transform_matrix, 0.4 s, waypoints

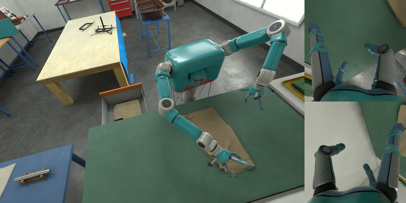R 780 -166 370, 82 47 -34, -50 87 -1, 66, tips 0 -40 123, 92 0 112, 0 40 123, -96 0 109. L 450 205 382, 0 0 -100, -8 -100 0, 60, tips 0 37 123, 92 0 112, 0 -37 123, -94 0 110. Base. Camera 854 -559 1190, -64 12 -76, 33 94 -12
right matrix: -0.294 -0.498 0.816 0.780 -0.178 0.867 0.465 -0.166 -0.939 -0.009 -0.343 0.370; gripper: 0.066; thumb: 0.000 -0.040 0.123; index: 0.092 0.000 0.112; middle: 0.000 0.040 0.123; ring: -0.096 0.000 0.109
left matrix: 0.997 -0.076 0.000 0.450 -0.076 -0.997 -0.001 0.205 0.000 0.001 -1.000 0.382; gripper: 0.060; thumb: 0.000 0.037 0.123; index: 0.092 0.000 0.112; middle: 0.000 -0.037 0.123; ring: -0.094 0.000 0.110
base: 0.000 0.000 0.000

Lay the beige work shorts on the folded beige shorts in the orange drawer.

right matrix: -0.365 -0.604 0.708 0.743 -0.348 0.794 0.498 -0.178 -0.863 -0.065 -0.500 0.390; thumb: 0.000 -0.041 0.122; index: 0.096 0.000 0.108
left index: 0.096 0.000 0.108; middle: 0.000 -0.036 0.123; ring: -0.097 0.000 0.108
